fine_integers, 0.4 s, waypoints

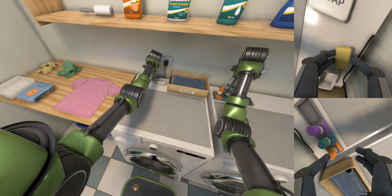R 748 -340 139, 0 0 -100, -90 43 0, 62, tips 0 -40 145, 12 39 146, -12 39 146. L 860 178 32, 3 1 -100, 95 32 3, 32, tips 0 25 145, 12 -24 146, -12 -24 147. Base. Camera 113 21 583, 66 19 -73, 27 -96 0
74775,-33990,13914,16737,-26533,-19,6187,0,-3995,14507,1152,3907,14645,-1152,3896,14624,85952,17809,3206,18236,25319,420,3168,0,2461,14473,1152,-2415,14644,-1152,-2420,14662,0,0,0

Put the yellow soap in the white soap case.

74774,-34088,13878,16733,-26529,23,6181,0,-3964,14509,1152,3817,14652,-1151,3817,14631,85910,17369,5202,18242,25321,424,1724,0,1151,14077,1151,-1234,14338,-1151,-1195,14351,1,-53,-1
